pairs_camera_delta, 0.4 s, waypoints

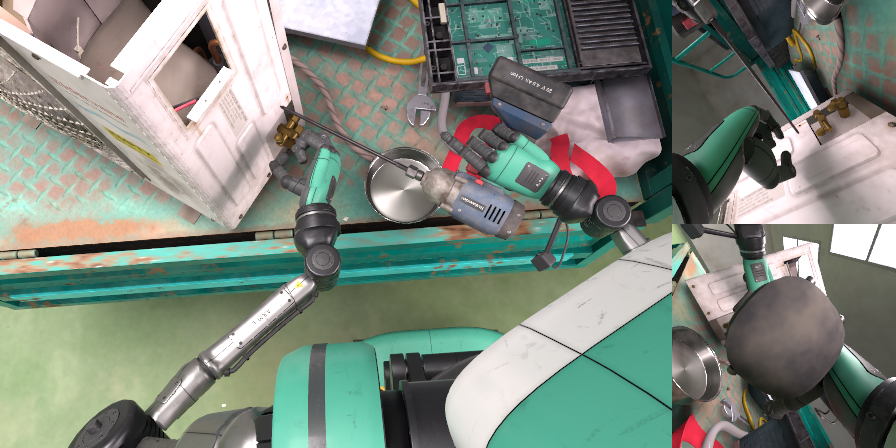R 214 -120 860, -44 -52 73, -76 -21 -61, 66, tips 16 -8 123, 15 104 124, 7 43 75, -9 36 73, -20 34 72. L -78 -125 850, -69 -62 37, -71 68 -18, 10, tips 17 -29 106, 18 -65 107, 6 -43 74, -10 -40 66, -22 -39 60. Camera 1632, -5 -28 -96

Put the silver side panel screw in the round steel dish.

R: position x=+4 y=+3 z=-3 rotation rx=-0.7 ry=+1.3 rz=-0.3 grip=+2 thumb thumb_x=+0 thumb_y=+1 thumb_z=+0 index index_x=+0 index_y=+2 index_z=+0 middle middle_x=-1 middle_y=+3 middle_z=-11 ring ring_x=+0 ring_y=+4 ring_z=-17 little little_x=-1 little_y=+4 little_z=-22 | L: position x=+0 y=+1 z=-1 rotation rx=+0.1 ry=+0.0 rz=+0.0 thumb thumb_x=+0 thumb_y=+0 thumb_z=+0 index index_x=-1 index_y=+0 index_z=+1 middle middle_x=+0 middle_y=+0 middle_z=+0 ring ring_x=+0 ring_y=+0 ring_z=+0 little little_x=+1 little_y=+0 little_z=+0
